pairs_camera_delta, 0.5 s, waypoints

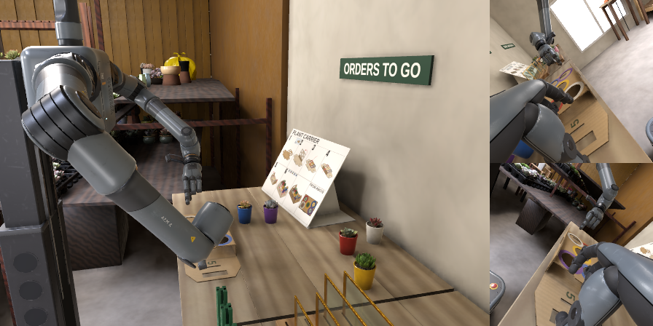R -116 237 945, -6 86 51, -20 -51 84, 39, tips 17 8 115, 27 84 117, 6 44 75, -13 40 67. L -198 132 1328, 6 100 2, -19 0 98, 70, tips 17 12 122, 29 -104 124, 6 -44 75, -13 -41 67. Base. Camera 540, -1 -96 -26

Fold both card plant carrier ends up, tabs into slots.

R: position x=+5 y=+21 z=+6 rotation rx=+0.0 ry=-1.1 rz=-0.3 grip=+1 thumb thumb_x=+0 thumb_y=+0 thumb_z=+1 middle middle_x=+0 middle_y=+0 middle_z=-1 ring ring_x=+0 ring_y=+0 ring_z=+0 | L: position x=-4 y=+23 z=-4 rotation rx=-0.1 ry=-1.3 rz=-0.3 grip=-23 thumb thumb_x=+0 thumb_y=-16 thumb_z=+0 index index_x=-2 index_y=+17 index_z=-2 middle middle_x=+0 middle_y=+0 middle_z=-1 ring ring_x=+0 ring_y=+0 ring_z=+0 | base forward=+0 left=+0 turn_left=+0.0
